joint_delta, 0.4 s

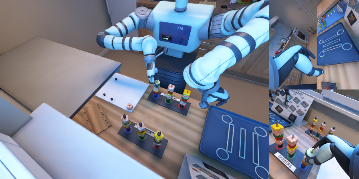R joints 82 42 -66 127 74 -93 131, 423 36 135, -4 39 -92, 99 12 1, 20, tips 14 15 105, 13 59 106, 6 37 57. L joints 130 54 -129 85 -104 126 -67, 496 295 200, -4 -2 -100, 55 -84 0, 27, tips 13 -12 105, 13 -67 105, 5 -37 62. Torso joints 227. Base. Camera 857 199 634, -52 -38 -77, -51 86 -8

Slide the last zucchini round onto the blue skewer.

R473493487496462510494484t499504499i500496499m500500500 L500500500500500500500501t500500500i500500500m500500500 B500500500
